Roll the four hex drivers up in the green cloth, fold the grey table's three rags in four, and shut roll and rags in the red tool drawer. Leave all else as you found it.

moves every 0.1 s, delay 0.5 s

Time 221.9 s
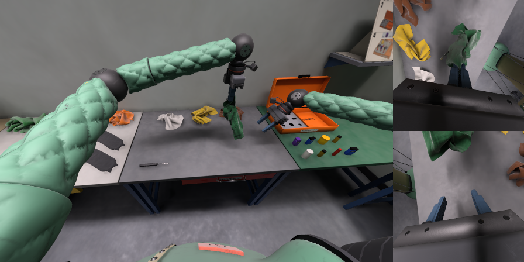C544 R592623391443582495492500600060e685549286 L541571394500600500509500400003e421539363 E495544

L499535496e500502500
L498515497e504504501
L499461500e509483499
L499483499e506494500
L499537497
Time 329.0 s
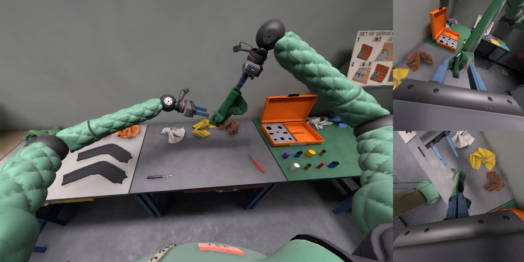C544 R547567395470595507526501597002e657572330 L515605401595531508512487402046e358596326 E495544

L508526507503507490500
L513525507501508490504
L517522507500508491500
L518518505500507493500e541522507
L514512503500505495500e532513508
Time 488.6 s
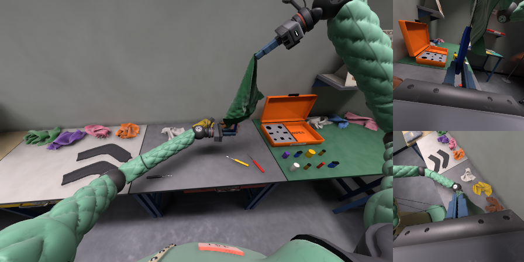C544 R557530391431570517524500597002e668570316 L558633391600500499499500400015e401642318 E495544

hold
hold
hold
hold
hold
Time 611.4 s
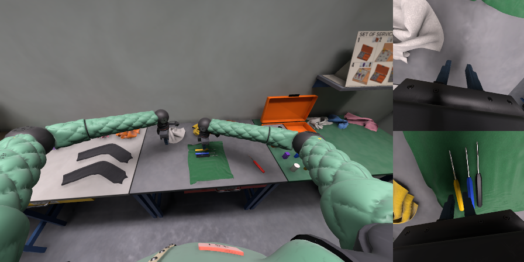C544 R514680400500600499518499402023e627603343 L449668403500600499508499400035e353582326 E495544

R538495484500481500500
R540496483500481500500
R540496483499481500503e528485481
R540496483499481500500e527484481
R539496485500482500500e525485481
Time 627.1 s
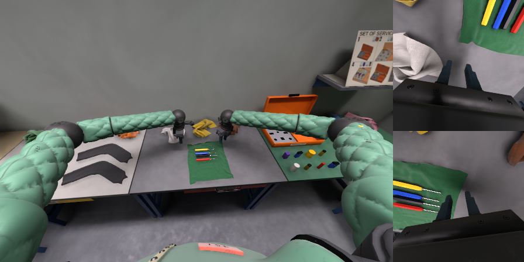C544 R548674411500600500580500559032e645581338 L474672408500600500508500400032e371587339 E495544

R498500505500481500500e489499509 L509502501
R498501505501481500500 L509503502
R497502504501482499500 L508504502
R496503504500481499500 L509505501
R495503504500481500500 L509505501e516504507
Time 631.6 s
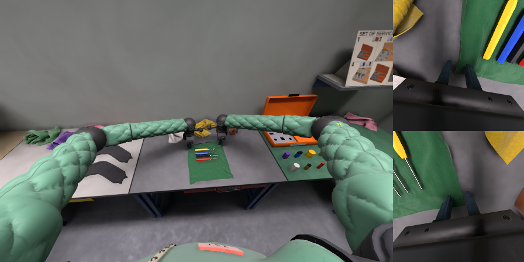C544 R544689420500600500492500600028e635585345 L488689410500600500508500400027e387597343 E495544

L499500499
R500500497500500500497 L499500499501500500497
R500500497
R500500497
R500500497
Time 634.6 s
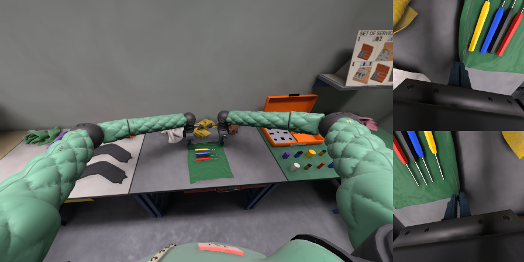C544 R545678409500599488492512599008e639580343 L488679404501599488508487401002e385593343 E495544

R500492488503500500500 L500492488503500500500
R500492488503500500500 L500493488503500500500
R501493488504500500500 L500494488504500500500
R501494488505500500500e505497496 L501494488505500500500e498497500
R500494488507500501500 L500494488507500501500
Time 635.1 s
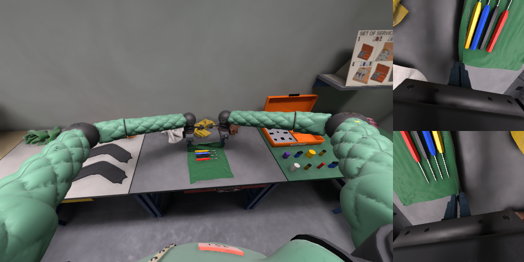C544 R545674404500600491492509599008e643578340 L489675398501600490508490401002e381592342 E495544

R500495490508500501500 L500495489507500501500
R500496491507500500500 L500496490507500500500
R499496493505500500500 L500497493505500500500
R499497495 L499498495503500500500
R499498497501500500500
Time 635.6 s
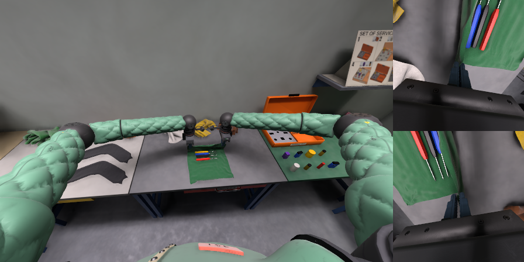C544 R545672398500600499492501600008e649576337 L489672393500600499508499400002e377590341 E495544

L499499499501500500500
hold
R500499499
hold
hold
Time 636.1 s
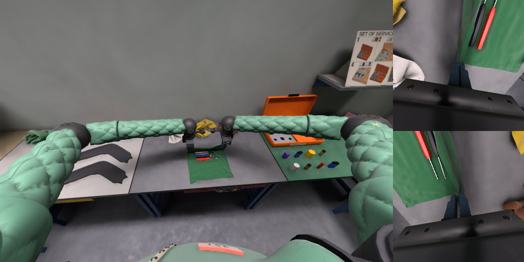C544 R545671396499600507492493599008e651576334 L489671390500600506508506401002e375590340 E495544

hold
R499498499
hold
hold
hold
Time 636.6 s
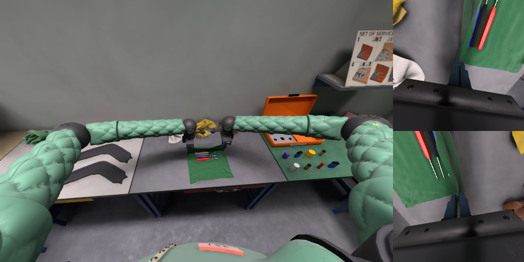C544 R546671396499600507492493599008e651576334 L489671390499600507508507401002e375590340 E495544

hold
hold
hold
hold
R499499498501500500500 L500499498501500500500
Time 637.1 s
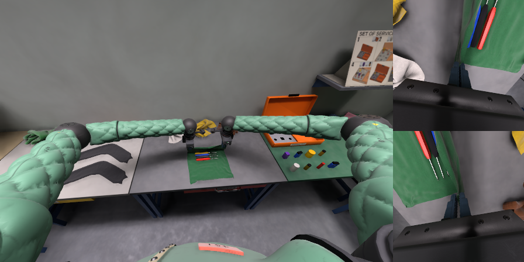C544 R546671396499600507492493599008e651576334 L489671390499600507508507401002e375590340 E495544

R500499496503500500500 L500499497502500500500
R500500494505500500500 L500500495504500500500
R500501491506500501500 L499500493506500500500
R500502490507500501500 L499501492508500501500
R500503489509500501500 L499502492509500501500
R500504489510500500500 L500503491510500501500
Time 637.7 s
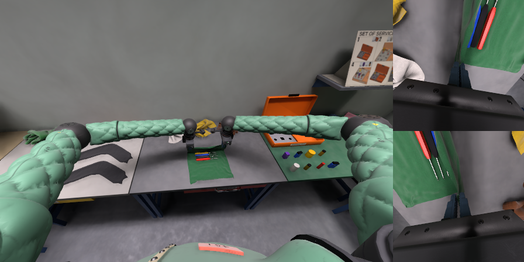C544 R546671396499600508492492599008e652576334 L489672390499600507508507401002e375590340 E495544

R500504489509500501500 L500504491510500501500
R499504489509500501500 L500504491509500501500
R500505489509500501500 L500504491509500501500
R500506489509500500500e502506496 L499505491509500500500
R500506490508500500500 L500506490508500500500e501506498
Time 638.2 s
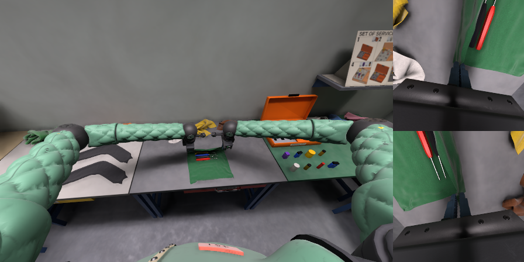C544 R546673392498598520492480598008e656578329 L490673387498598519508519402002e373591338 E495544

R499505491508500501500 L500507490508500501500
R500507491508500501500 L501506490509500501500
R501508491509500501500 L500508490509500501500
R500507491508500500500 L500507492508500500500
R500507491508500500500 L500508491508500500500
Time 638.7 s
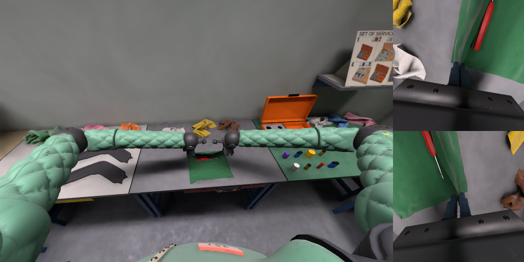C544 R546676387497594535493465593008e659581325 L490676383497594535508535407002e372594337 E495544

R499508492508500501500 L500508491508500500500
R499507492507500501500 L500507493507500501500
R499506493506500500500 L500506494506500501500
R500503495504500500500 L499504495504500500500
R500502497503500500500 L499503497503500500500
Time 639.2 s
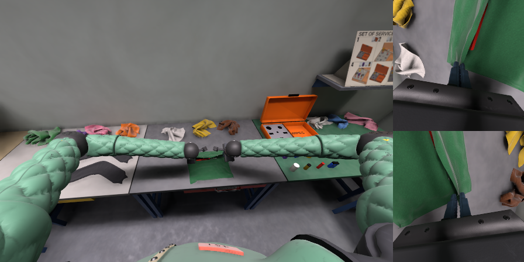C544 R547680383496588548493452587008e660586321 L490680379496588548507548412002e372599335 E495544

hold
hold
L499498499
R499499499
hold
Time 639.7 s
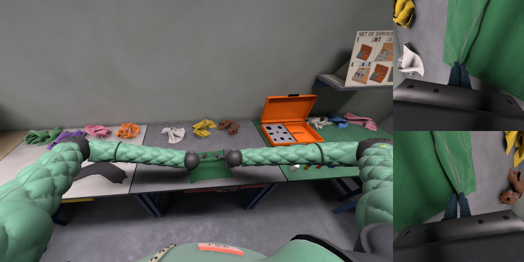C544 R547684380495582556493443582008e661590318 L490684376496583556507556418002e373603333 E495544

hold
hold
hold
hold
hold
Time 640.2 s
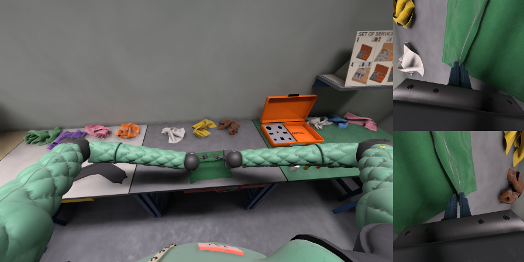C544 R547684380495582557493442582008e661590318 L490684376495582557507557418002e373603333 E495544

R499498499500500500497 L499499499500500500510
L499499499500500500505
R500499499500500500504
R500499499
L500499499500500500497
hold
R499498499500500500510 L499498498500500500509
R499499498500500500504 L499499497
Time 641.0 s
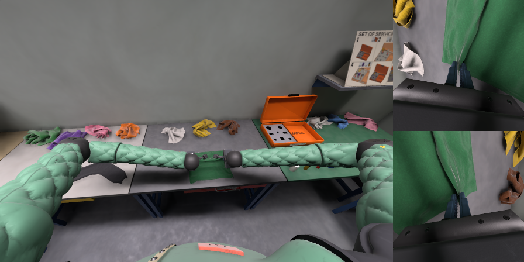C544 R547684380495582557494443582007e661590318 L490684376495582557507557418003e373603333 E495544

R499499498500500500505 L499499496500500500518
R499500496 L500501494e502500502
R500501493500500500519 L500501491500500500508
R501501486498500500500 L501501484498500499500
R501499480496500499500 L501499477495500499500
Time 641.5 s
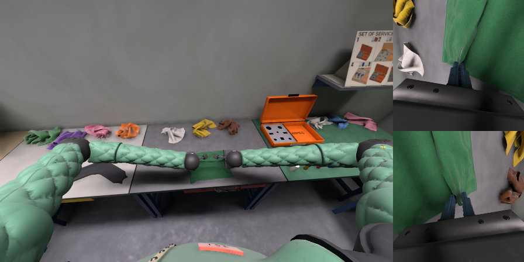C544 R547684380495582557494443582014e661590318 L490684376495582557507557418011e373603333 E495544

R500494477492500499500e501492503 L501495476492500499500
R500490478489500499500 L501490477489500499500
R501487481487500499500 L501487480487500499500
R501486482486500499500 L501486481486500499503e499490504
R501490482486500499500 L501490480487500499500
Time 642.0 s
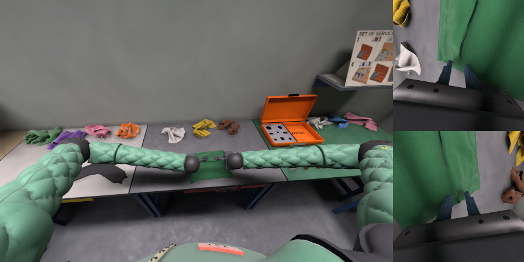C544 R547685375495584555494445583030e662590316 L491685370496584554507554416029e372604332 E495544

R501495481487500498500 L501495479487500499500
R501499478487500498500 L501499476486500499500
R500498478487500499500 L501499476487500499500
R501499477486500499500 L501499476487500499500
R501499477486500499500 L501500476487500499500
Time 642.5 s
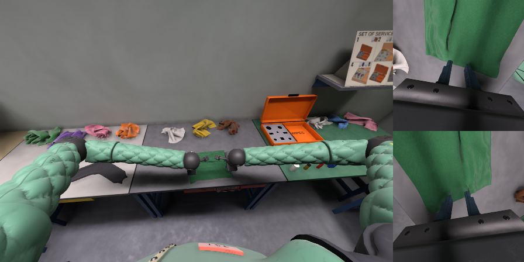C544 R548680366497593536493464593030e664584318 L492680360497594535508535407029e371601333 E495544

R501499478488500499500 L501500477488500499500
R501499481490500499500 L501500479489500499500e501502500
R501499485492500499500e497496506 L501499484492500499500
R500499490494500499500e497497506 L500498489495500499500
L499499493
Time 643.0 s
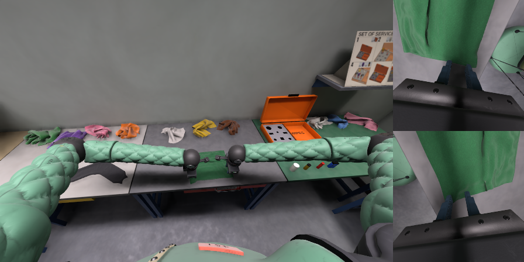C544 R549680355499599513492487599030e664582318 L493680348499599512508512401032e370603332 E495544

R499499497 L499499497499500500500
hold
hold
R500500500 L500501499
R500502500 L500503499
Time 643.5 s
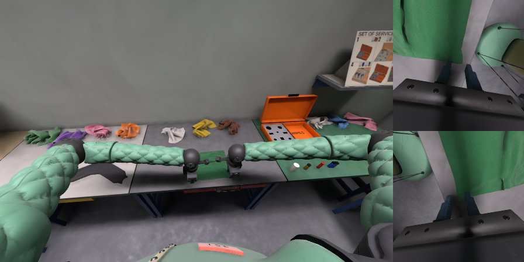C544 R549680348500600500492500600030e664581319 L493680341500600500508500400032e370603331 E495544

R500506500 L500506498
R501509500 L500509499
R502511501 L500512499
R503513501 L500514499
R502513501 L501513499
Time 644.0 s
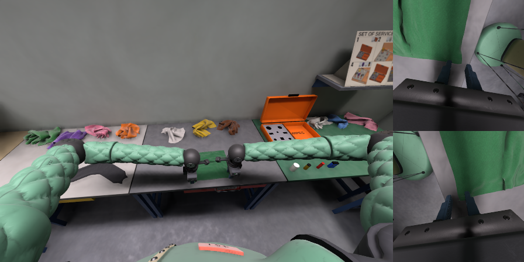C544 R550681348500600500492500600030e664581319 L494681341500600500508500400032e370604331 E495544

R501511500 L501511498
R501507500 L500507498
R500504500 L500504499
L500501500
R500500499500500500503
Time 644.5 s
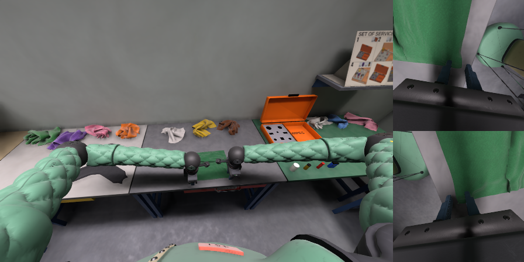C544 R551687349500600500492500600030e663584319 L494687341500600500508500400032e371607330 E495544

R500500499500500500503
hold
hold
hold
R499500499500500500494 L499500500500500500494
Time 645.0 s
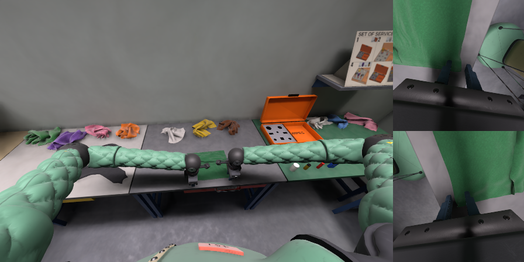C544 R551689350500600500492500600030e663584319 L494689341500600500508500400032e372608330 E495544

R499500500500500500489 L499500500500500500489
R499500501 L499500500
R499500501500500500488 L499500500500500499492
L499500501
R499500500500500500494 L499500500500500500497
L499500501
R499500501500500500497 L499500500500500500496
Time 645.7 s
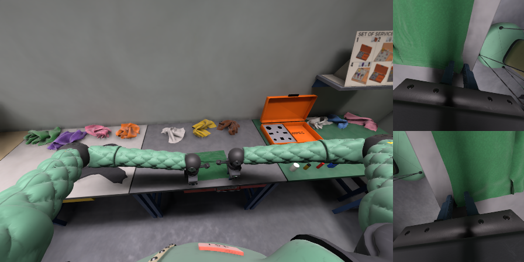C544 R551689350500600501492499600022e663584319 L494689341500600500508500400021e372608330 E495544

L499500501
R499500501
R499500501 L499500501
hold
hold
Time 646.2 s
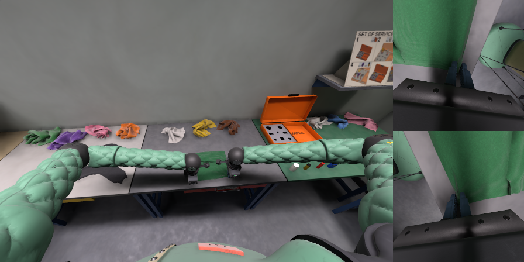C544 R551689351500600501492499600004e663584319 L494689342500600500508500400007e372608330 E495544

R500500500
hold
hold
hold
R499498500 L499498500
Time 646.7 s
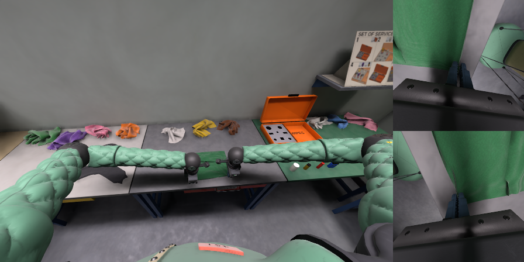C544 R551689352500600501492499600004e662584320 L494689343500600500508500400007e372608330 E495544

R499496500501500500500 L499495500501500500500
R498491501502500500495 L498490502502500500500
R498486502504500500500 L498485502503500500500
R498483503505500500500 L498482504504500500500
R498482504505500500500 L498480505505500501500
R498481506504500500500e501492503 L498478507505500501500e500487507
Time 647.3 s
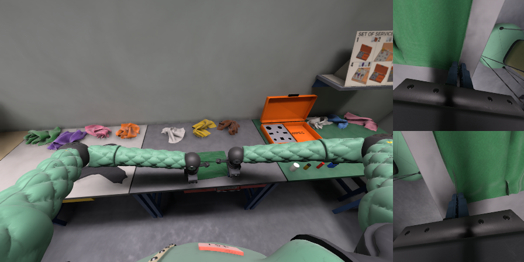C544 R551689352500600501492499600003e663584319 L494689343500600500508500400007e372608330 E495544

R498481507504500500500e501491503 L498478508505500500500e500486507
R499482508504500500500e501493502 L498479509504500500500
R499482508504500500500e501493502 L498480510504500500500
R498483509504500500500 L499481511504500501500
R498483510505500500500 L498481511504500501500
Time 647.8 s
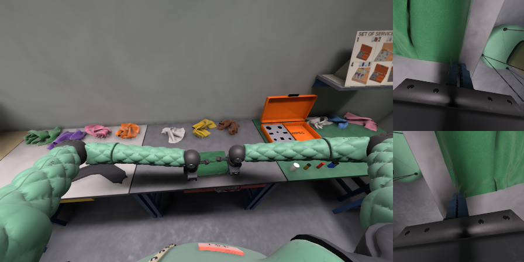C544 R550681354499600508492492599002e664581319 L494680346499600507508507401007e371603332 E495544

R498484510 L498482511503500500500
R498484511 L498483512
R498486512500500500500 L498485513500500500500
R498487512498500500500 L498485514498500500500
R498487513498500500500 L498485515
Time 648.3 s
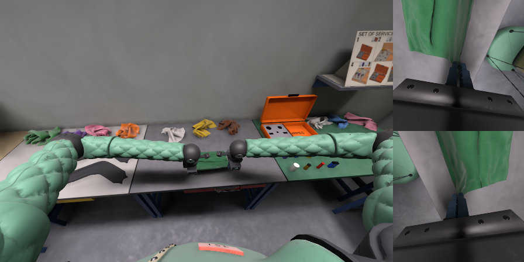C544 R550673359499599515492485599002e665578319 L493671351498599514508515401007e370597335 E495544

R498487514497500500500 L498486516498500500500
R498489514 L498488516497500500500
R498490514497500500500 L498489517497500499500
R498491514496500499500 L497490517496500499500
R498493515495500499500 L497492516495500500500
